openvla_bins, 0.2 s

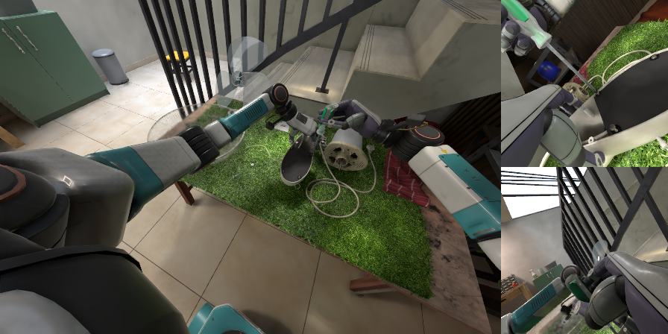R 206 -141 470, -98 9 19, -1 -91 41, 10, tips 15 33 121, 21 60 122, 3 55 120, -13 56 119, -27 56 107. L 211 -89 656, 23 55 80, -89 -21 41, 71, tips 15 -7 122, 21 -96 121, 4 -89 123, -13 -87 119, -28 -88 105. Camera 544, 0 -64 -77

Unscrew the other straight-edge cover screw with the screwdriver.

129 128 128 131 144 156 0 128 128 128 128 128 128 128 128 128 128 128 128 128 128 128 128 128 128 128 128 128 153 128 128 128 128 128 128 128 128 128 128 128 128 128 128 128
